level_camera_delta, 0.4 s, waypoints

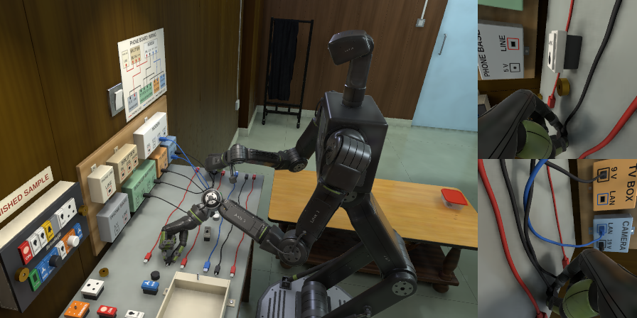R -76 780 1354, 1 74 67, -100 0 0, 1, tips 15 35 125, 16 58 127, 6 43 71, -10 41 63, -21 39 57. L -180 781 808, -12 71 -69, 99 1 -16, 1, tips 15 -35 124, 16 -60 125, 6 -44 71, -10 -40 62, -21 -40 56. Base. Camera 794, 2 46 89, 100 -5 0

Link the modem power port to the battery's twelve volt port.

R500482498500500500499t501513496i503485495m500500495r500501495l501501497 L500481503500500500499t501493498i501507498m500500496r500500497l500499497 B500500500
